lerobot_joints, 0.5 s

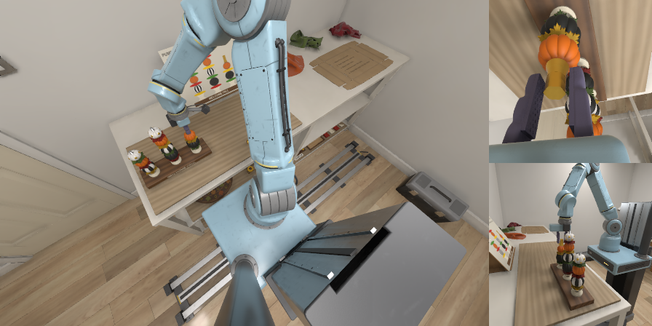R joints 24 26 47 122 -42 50 -57, 455 91 192, 0 0 -100, -100 9 0, 27. Torso joints 554. Camera -9 148 702, 37 -27 -89, -58 -81 0
{"j1.pos": 24.1, "j2.pos": 26.4, "j3.pos": 47.0, "j4.pos": 121.8, "j5.pos": -41.8, "j6.pos": 50.2, "j7.pos": -56.6, "grip.pos": 37, "t1.pos": 553.9}

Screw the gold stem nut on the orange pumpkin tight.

{"j1.pos": 34.3, "j2.pos": 32.5, "j3.pos": 60.0, "j4.pos": 121.2, "j5.pos": -53.6, "j6.pos": 56.1, "j7.pos": -112.2, "grip.pos": 37, "t1.pos": 553.8}
